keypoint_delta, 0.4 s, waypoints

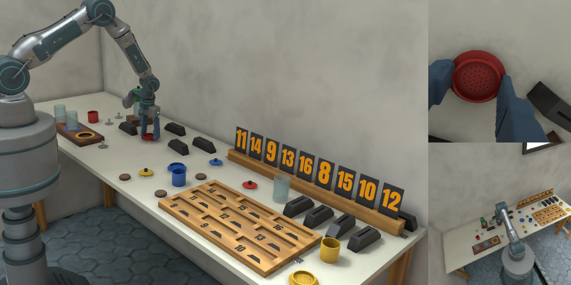R -297 716 1874, -12 99 7, -86 -14 48, 58. Base. Camera 740, 1 37 93, 100 -3 0

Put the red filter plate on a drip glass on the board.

R487454504497499502505500497 B500500500
